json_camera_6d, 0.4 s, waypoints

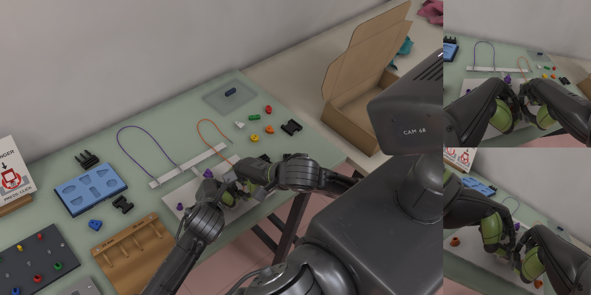R 37 112 1072, -29 63 72, -61 -70 36, 0, tips 17 37 106, 19 53 108, 7 46 62, -10 43 56, -22 42 51. L 29 111 1052, 63 12 77, 64 49 -60, 0, tips 17 -41 105, 19 -50 107, 7 -45 63, -10 -43 56, -22 -42 51. Base. Camera 901, 8 -67 -74
{"right": {"position": [0.037, 0.112, 1.072], "rotation": [-0.733, 0.337, -0.591, -0.614, -0.702, 0.362], "gripper": 0.000, "thumb": [0.017, 0.037, 0.106], "index": [0.019, 0.053, 0.108], "middle": [0.007, 0.046, 0.062], "ring": [-0.010, 0.043, 0.056], "little": [-0.022, 0.042, 0.051]}, "left": {"position": [0.029, 0.111, 1.052], "rotation": [0.451, -0.863, -0.227, 0.636, 0.490, -0.597], "gripper": 0.000, "thumb": [0.017, -0.041, 0.105], "index": [0.019, -0.050, 0.107], "middle": [0.007, -0.045, 0.063], "ring": [-0.010, -0.043, 0.056], "little": [-0.022, -0.042, 0.051]}, "base": [0.000, 0.000, 0.000]}

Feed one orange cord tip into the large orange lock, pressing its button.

{"right": {"position": [0.046, 0.111, 1.084], "rotation": [-0.717, 0.310, -0.624, -0.624, -0.684, 0.378], "gripper": 0.006, "thumb": [0.017, 0.031, 0.106], "index": [0.018, 0.062, 0.108], "middle": [0.007, 0.044, 0.069], "ring": [-0.010, 0.041, 0.062], "little": [-0.021, 0.040, 0.056]}, "left": {"position": [0.029, 0.112, 1.053], "rotation": [0.451, -0.864, -0.226, 0.636, 0.488, -0.598], "gripper": 0.000, "thumb": [0.021, -0.062, 0.090], "index": [0.024, -0.031, 0.091], "middle": [0.007, -0.044, 0.063], "ring": [-0.010, -0.043, 0.056], "little": [-0.021, -0.042, 0.051]}, "base": [0.000, 0.000, 0.000]}
